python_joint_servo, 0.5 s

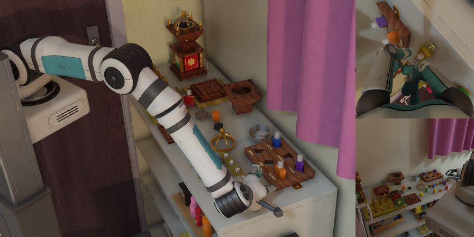R joints 78 75 68 -118 -68 -69, 383 -535 41, 78 30 -55, -50 82 -26, 28, tips 0 -24 147, -21 7 88, -10 -14 112, -14 20 147, -39 -13 146. Torso joints 766. Base. Camera -594 -1286 1115, 57 61 -55, 69 -72 -8
arm.servo_j([1.363, 1.316, 1.192, -2.058, -1.193, -1.209])
arm.gripper.move(0.028)
arm.move_thumb(0.000, -0.024, 0.147)
arm.move_index(-0.021, 0.007, 0.088)
arm.move_middle(-0.010, -0.014, 0.112)
arm.move_ring(-0.014, 0.020, 0.147)
arm.move_little(-0.039, -0.013, 0.146)
torso.move(0.766)
base.move(0.000, 0.000, 0.000)

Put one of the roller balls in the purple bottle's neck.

arm.servo_j([1.370, 1.376, 1.139, -2.040, -1.214, -1.222])
arm.gripper.move(0.030)
arm.move_thumb(0.000, -0.025, 0.147)
arm.move_index(-0.020, 0.007, 0.093)
arm.move_middle(-0.012, -0.016, 0.105)
arm.move_ring(-0.014, 0.019, 0.147)
